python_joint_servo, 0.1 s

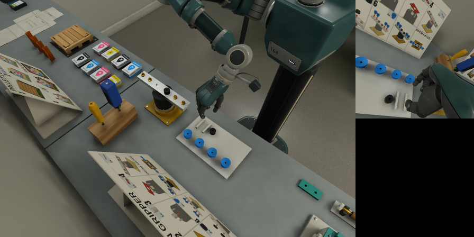R joints 112 26 -113 135 -120 82 -63, 411 -4 130, -1 -1 -100, 100 -8 -1, 21, tips 15 22 124, 15 72 125, 7 44 74, -10 40 66, -21 39 60. Torso joints 639. Base. Camera 731 334 765, -28 -50 -82, -83 56 -6
arm.servo_j([1.953, 0.461, -1.980, 2.354, -2.091, 1.432, -1.095])
arm.gripper.move(0.021)
arm.move_thumb(0.015, 0.022, 0.124)
arm.move_index(0.015, 0.072, 0.125)
arm.move_middle(0.007, 0.044, 0.074)
arm.move_ring(-0.010, 0.040, 0.066)
arm.move_little(-0.021, 0.039, 0.060)
torso.move(0.639)
base.move(0.000, 0.000, 0.000)

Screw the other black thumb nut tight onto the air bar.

arm.servo_j([1.875, 0.455, -2.045, 2.361, -2.261, 1.335, -1.161])
arm.move_thumb(0.014, 0.022, 0.124)
arm.move_index(0.016, 0.072, 0.125)
arm.move_little(-0.022, 0.040, 0.059)
